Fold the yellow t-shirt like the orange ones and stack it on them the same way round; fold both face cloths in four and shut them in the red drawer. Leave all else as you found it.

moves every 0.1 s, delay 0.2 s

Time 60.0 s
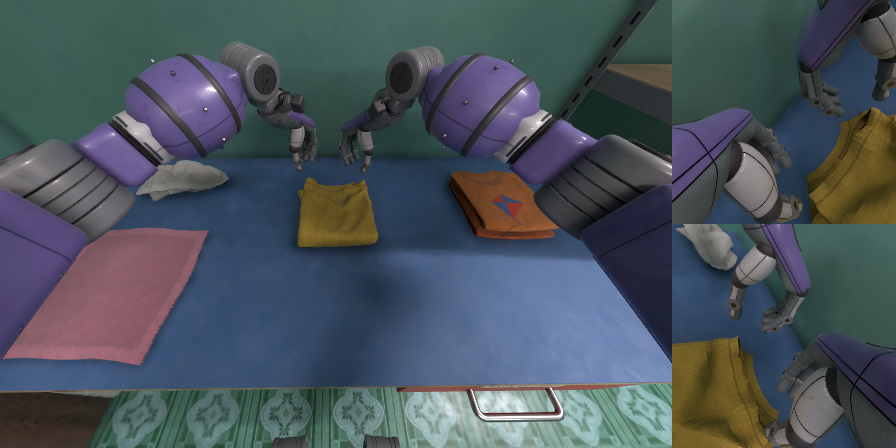C549 R513579363501600493428506569035t515522624i521572625m504572625r487572622e576542294 L481579367500599489458490410032t515477625i521429625m504429626r487429622e424543293 E500549

R498497483502482501500t500499500i500501500e509500496 L489496489t500502500i500499500r500499500
R498498483502482501500t500498500i500501500r500501500 L489496489501500500500m500499500
R498498484503483501500i500501500 L489496489501500500500i500499500r500499500
R497500484502483501500t500499500 L489496489501500500500
R497500485501482501500 L489497489501500500500t500501500i500499500m500499500r500499500
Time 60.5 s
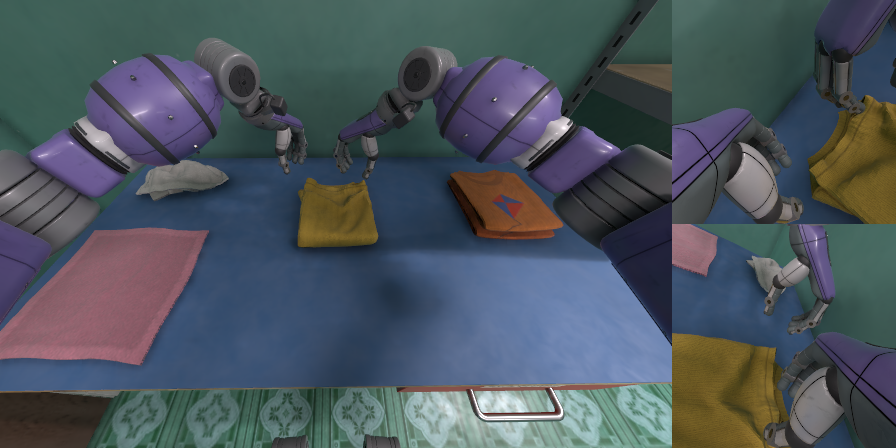C549 R512577354501600499409501542039t515519624i521574625m504574625r487574622e581544291 L475577361500600492458492410036t515479625i521428625m504428626r487428622e415543289 E500549

R497500485500481501500 L489497488501500500500
R497501485500482500500 L489498489i500499500m500499500r500499500
R497501485500482500500 L489498489501500500500t501501500
R496501485499482500500 L489498488i500499500m500499500r500499500
R496501485499482500500 L489498488501500500500t500501500e485497489
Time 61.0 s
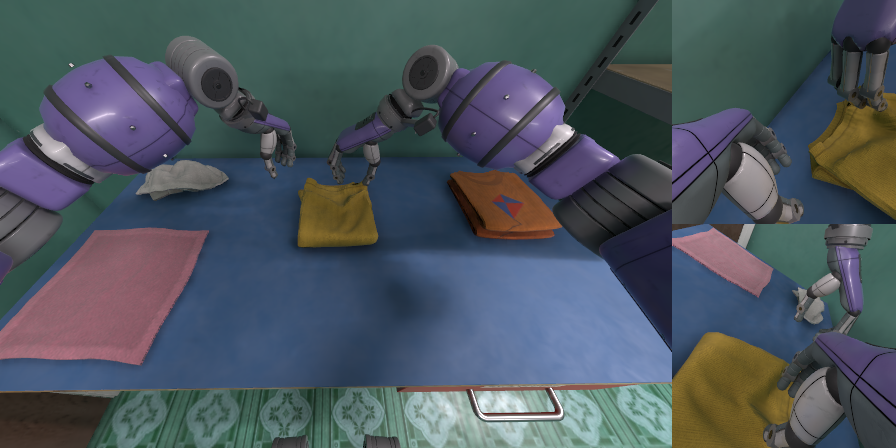C549 R510578347500600501401500513039t515519624i521574625m504574625r487574622e580546291 L469576356500600493458494410038t514479624i521427625m504427626r487426622e408544284 E500549

R496501486500482500500 L489499488501500500500t500501500
R496501487500482500500 L489498488
R496502487500482499500 L489499488500499500500
R496502487500482499500 L490499489
R496502488500482500500e491497504 L490499488501499500500
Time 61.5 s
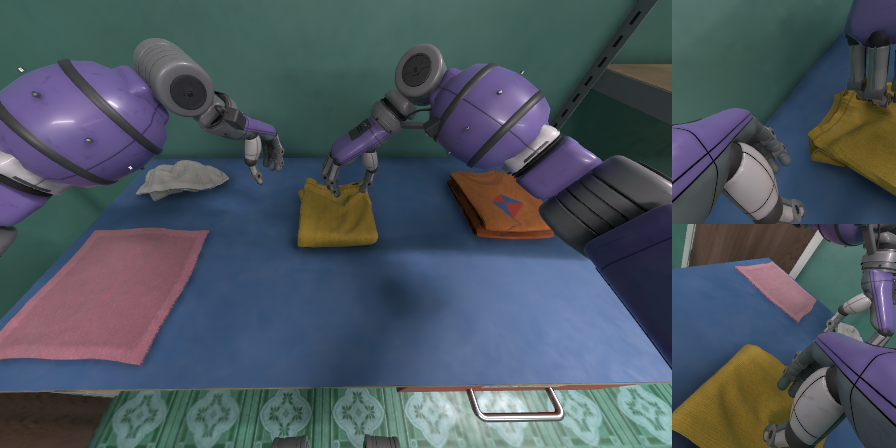C549 R508578338500600500403500476040t515519624i521574625m504574625r487574622e576546293 L463574349500600496458496409039t515480624i521426626m504426626r487426622e400543278 E500549

R497501489499483500500 L489499488
R497502489500482500500 L489499488
R496503490501482499500 L490500488500499500500
R496503491501482499500 L489500487501499500500
R496502491501482499500 L489499487
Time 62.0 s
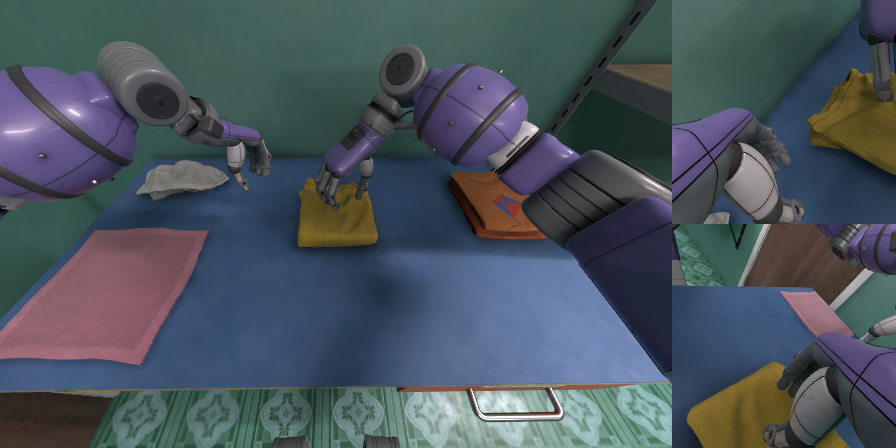C549 R507579333500600501414500448040t515519624i521574625m504574625r487574622e571546295 L458574344500600497459497409040t515480624i521426626m504426626r487426622e394543272 E500549

R497503491501482500500 L490499488
R497504491501482500500 L490500488500499500500
R497505492501482499500 L490500487
R496504492501482499500 L490499486501499500500
R497504493501482499500e490493503 L491499487
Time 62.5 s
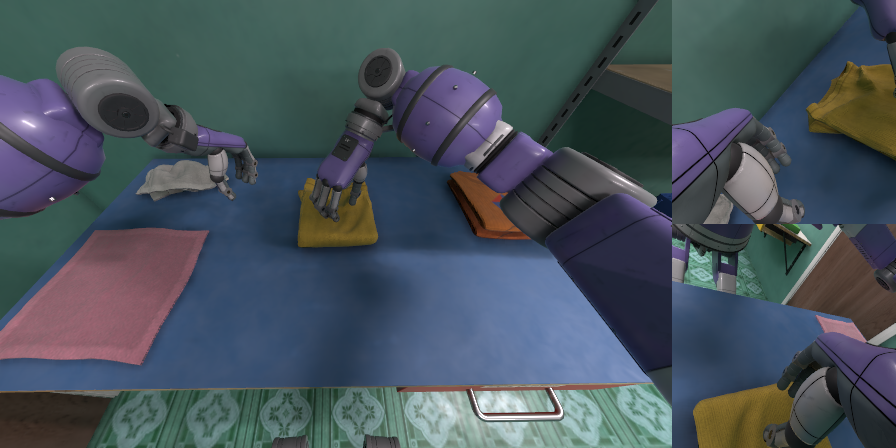C549 R505581328500600503437502423040t515519624i521574625m504574625r487574622e565546296 L452574337500600498461498408040t515480624i521426626m504426626r487426622e388542264 E500549

R498505494501482499500e491488504 L491499487
R498505495502483499500e492487504 L491500487500499500500
R498506496502482499500e491489503 L491500486501499500500
R499507496501482499500e490489503 L491500486501499500500
R499509497501482499500e489489503 L492500486500499500500
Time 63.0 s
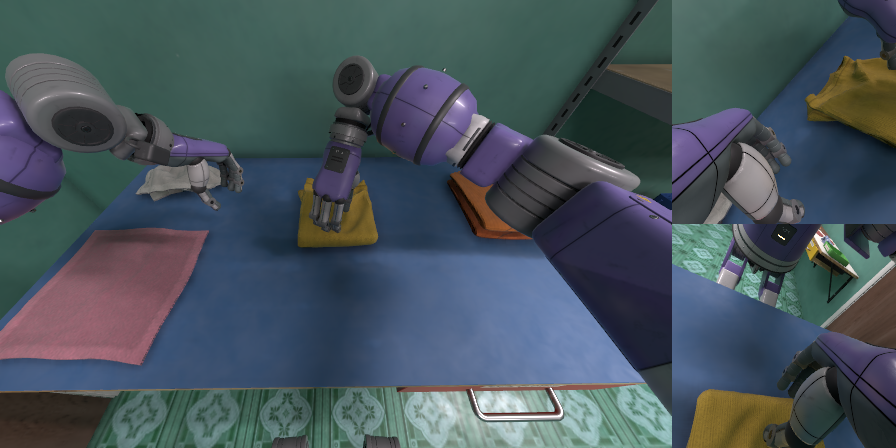C549 R503584325500600505465505406040t515519624i521574625m504574625r487574622e560541298 L447574330500600500462500407040t515480624i521426626m504426626r487426622e383540256 E500549

R499509498502484499500e491490502 L493500488500498500500
R499509498502486499500e492491502 L494500489500498500500
R500507499501489499500e494494501 L496500491500498500500
R500505499501492499500 L498500494
R500502500 L498500497
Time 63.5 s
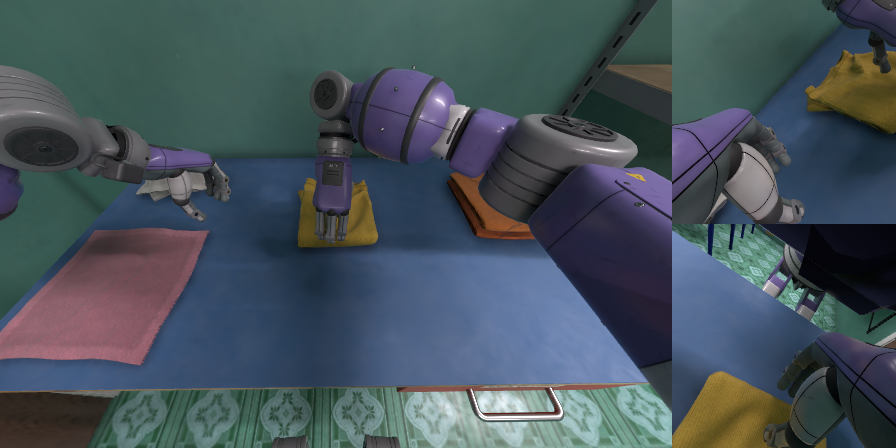C549 R503588324500600508495508400040t515519624i521574625m504574625r487574622e555536299 L443574323500600501465501406040t515480624i521426626m504426626r487426622e380538249 E500549

R500501500500498500500
hold
hold
R499504498t500498500i500502500m500502500r500503500
R499509496t500497500i500503500m500503500
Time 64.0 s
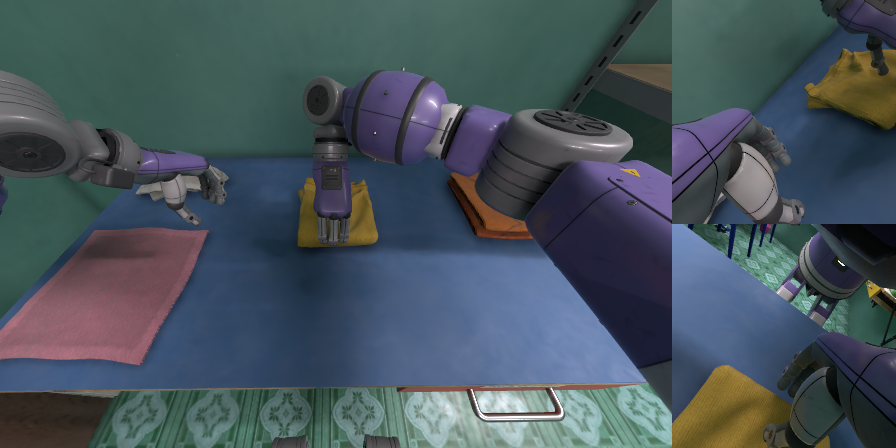C549 R503589324500600508500508400040t515519624i521574625m504574625r487574622e555536299 L443573322500600501465501406040t515480624i521426626m504426626r487426622e379538248 E500549

R500512497
R500512499
R500511500
R500510500
R500508500
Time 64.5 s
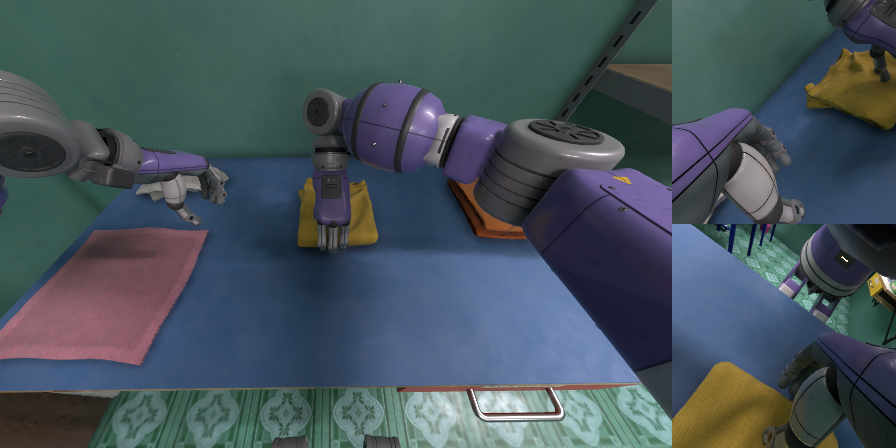C549 R503594322500600508500508400045t515517624i521577625m504577625r487577622e555539299 L443573322500600501465500406040t515480624i521426626m504426626r487426622e379538248 E500549

R500506500
R500504500
R500503500
hold
hold
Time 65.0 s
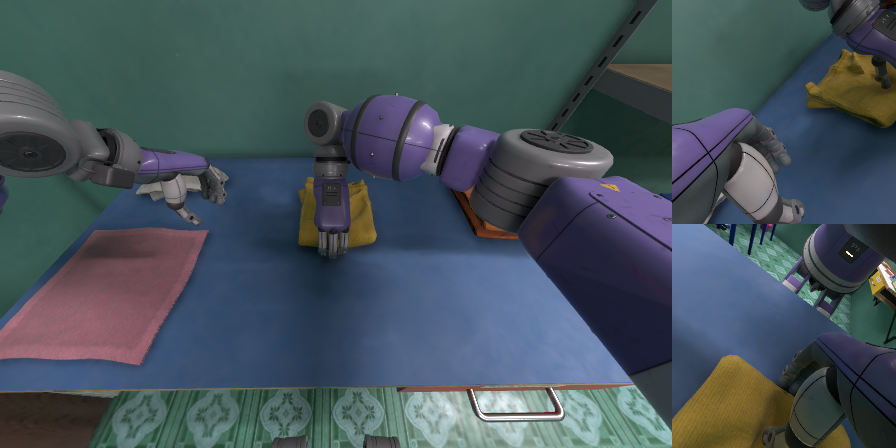C549 R503597322500600509500509400045t515516624i521577625m504577625r487577622e555541299 L443573322500600501465501406040t515480624i521426626m504426626r487426622e379538248 E500549

hold
hold
hold
Rt500500501
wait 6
R500501501t500502499i500498500m500498500r500499500
R500502502t500507499i500497500m500499500r500495500
R500502502t500503499i500498500m500499500r500498500
R500502502t500504500i500498500m500499500r500495500
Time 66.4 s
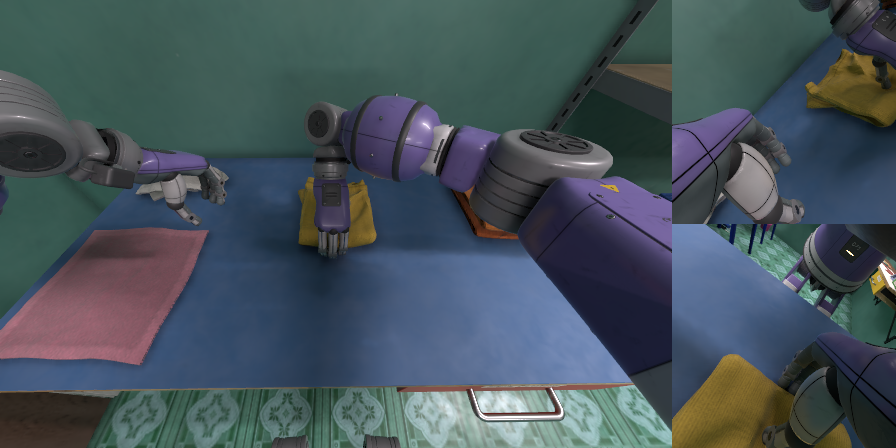C549 R503597323500600509500509400041t515519624i521575625m504576625r487574622e555541299 L443573322500600501465501406040t515480624i521426626m504426626r487426622e379538248 E500549

Rt501520496i500489498m500494499
R500501501t503535489i499481496m500490498
R500501501t504540483i499477493m500487496r500497500
R500501502t503527487i499482494m500488497r500494500
R500500502t502514494i500487496r500492500
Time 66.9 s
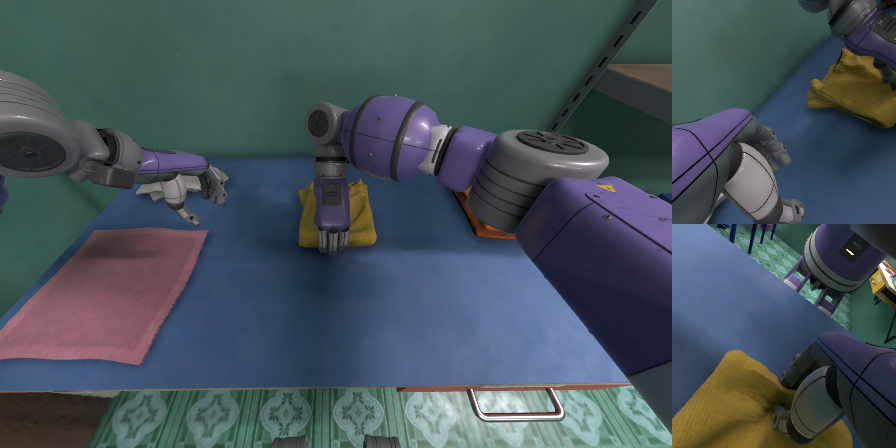C549 R503598324500600509500509400002t517546617i520561622m504566623r487570622e554541299 L443573322500600501465500406040t515480624i521426626m504426626r487426622e379538248 E500549

R500500502t501511496i500488497m501495500
Rt501508497i500489497r500495500
R500500502t500507498i500489497m500495500r500496500
R500500502t500505499i500490498m500496500r500496500
R500500502t501508497i500489497m500495499
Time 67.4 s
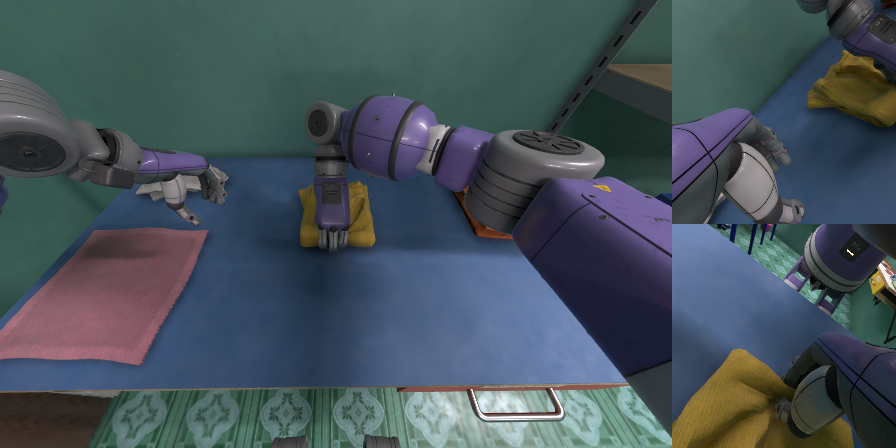C549 R503598325500600508500508400000t517546619i521561624m504561624r487561622e553541299 L443573322500600501465501406040t515480624i521426626m504426626r487426622e379538248 E500549

R500500502t501510496i500488496m500494498r501497500
R499500502t500508498i500489497m500495499r501497500
Rt500506498i499491497m500497499
Rt499504499i499492497
Rt500507498i499490497m500496499r500498499
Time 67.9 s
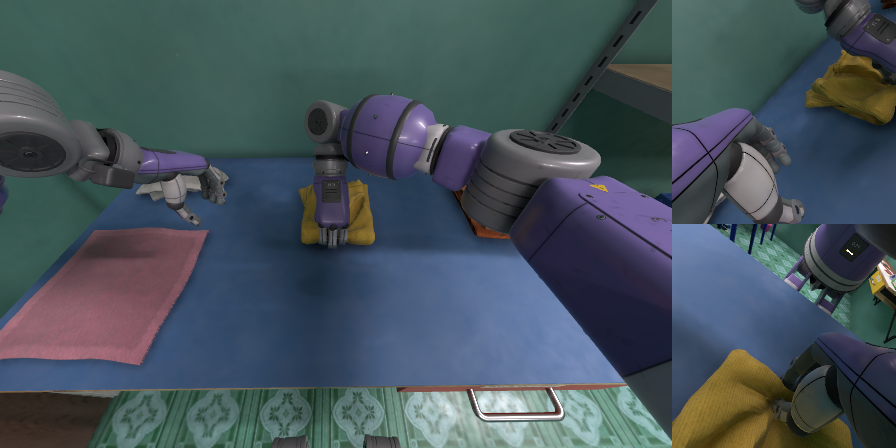C549 R502598325500600508500508400000t517545621i521560625m504559624r488557622e552541299 L443573322500600501465501406040t515480624i521426626m504426626r487426622e379538248 E500549

Rt501519491i499483493m500492497
Rt503529483i499477490m501489495
Rt503529482i499476489m501489495r500498500
hold
Rt504529482i501475489
hold
Rt504530482m500489495r500498500
